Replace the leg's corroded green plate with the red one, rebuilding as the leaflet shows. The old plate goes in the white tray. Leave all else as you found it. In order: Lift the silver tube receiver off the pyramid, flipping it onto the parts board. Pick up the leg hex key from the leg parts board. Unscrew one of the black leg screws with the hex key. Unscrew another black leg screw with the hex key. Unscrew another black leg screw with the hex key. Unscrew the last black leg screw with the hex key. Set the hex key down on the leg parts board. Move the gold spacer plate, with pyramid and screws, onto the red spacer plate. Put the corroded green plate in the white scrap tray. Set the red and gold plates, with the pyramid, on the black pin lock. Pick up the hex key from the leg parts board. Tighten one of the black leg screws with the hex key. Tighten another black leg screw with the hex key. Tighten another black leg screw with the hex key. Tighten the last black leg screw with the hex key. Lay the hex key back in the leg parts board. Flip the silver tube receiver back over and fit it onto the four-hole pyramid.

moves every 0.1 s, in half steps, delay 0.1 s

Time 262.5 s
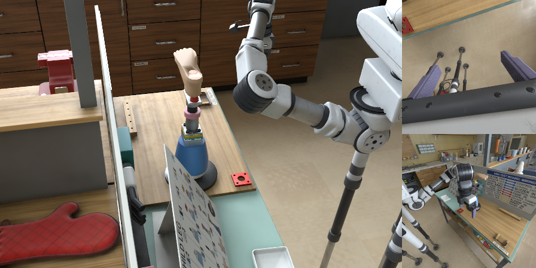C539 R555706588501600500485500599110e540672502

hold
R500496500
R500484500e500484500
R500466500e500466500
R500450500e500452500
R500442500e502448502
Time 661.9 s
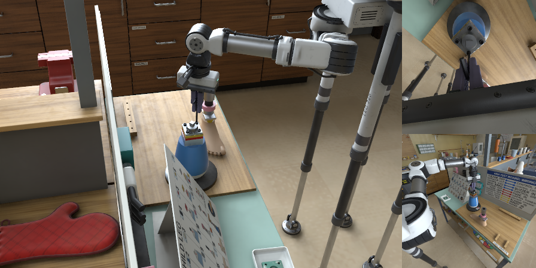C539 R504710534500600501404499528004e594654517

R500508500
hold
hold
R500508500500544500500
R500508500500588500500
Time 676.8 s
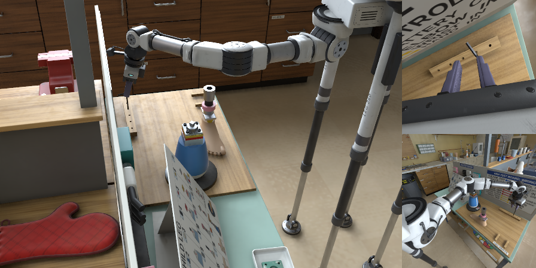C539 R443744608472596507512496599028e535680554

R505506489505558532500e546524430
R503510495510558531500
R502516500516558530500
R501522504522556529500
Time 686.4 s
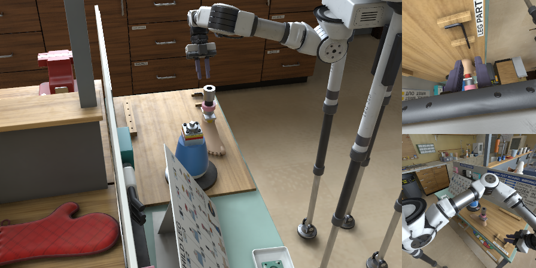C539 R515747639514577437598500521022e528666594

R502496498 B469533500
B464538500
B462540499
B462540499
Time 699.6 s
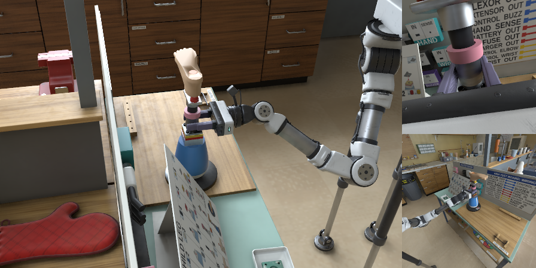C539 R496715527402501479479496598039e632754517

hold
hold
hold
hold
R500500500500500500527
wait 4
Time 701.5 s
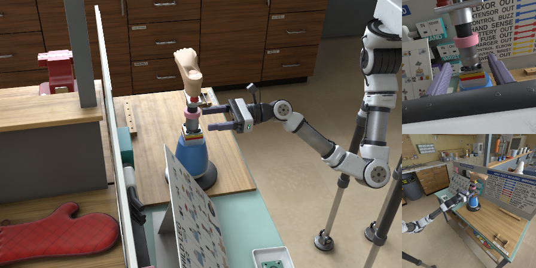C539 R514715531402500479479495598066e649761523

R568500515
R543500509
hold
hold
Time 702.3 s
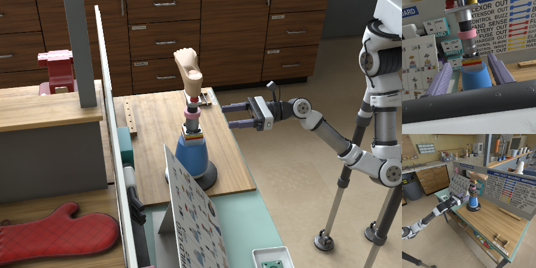C539 R526715534402500479479495598066e658762525

hold
hold
hold
hold
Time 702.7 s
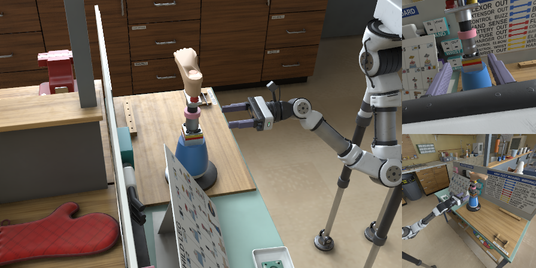C539 R526715534402500479479495598066e658762525

hold
hold
hold
hold
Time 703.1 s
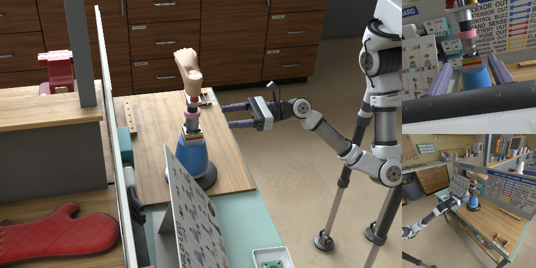C539 R526715534402500479479495598066e658762525

done
